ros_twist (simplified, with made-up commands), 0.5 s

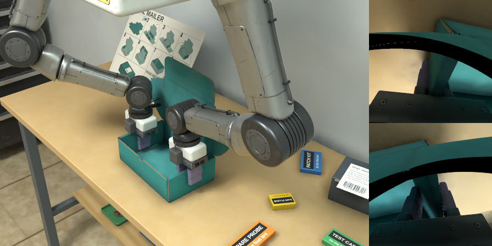R 131 -75 47, 0 -10 -99, -2 -99 10, 34. L 135 151 27, 0 1 -100, -2 -100 -1, 9. Base. Camera -448 -766 773, 53 66 -53, 77 -63 0

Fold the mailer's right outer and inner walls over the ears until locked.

right_twist: {linear: {x: 0.001, y: -0.016, z: -0.007}, angular: {x: -0.02, y: 0.01, z: 0.00}}
right_gripper: {position: 0.019}
left_twist: {linear: {x: 0.000, y: 0.000, z: 0.000}, angular: {x: 0.00, y: 0.00, z: 0.00}}
left_gripper: {position: 0.000}
cmd_vel: {linear: {x: 0.000, y: 0.000}, angular: {z: 0.000}}
